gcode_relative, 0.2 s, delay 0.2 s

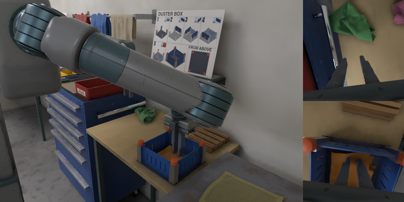R 533 -238 878, 0 0 -100, 17 -99 0, 19. L 544 210 1013, 0 0 -100, 13 -99 0, 38. Base. Camera -32 -847 1428, 54 77 -36, 82 -57 1

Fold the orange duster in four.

T1 G91 G1 X-1.9 Y3.5 Z8.9
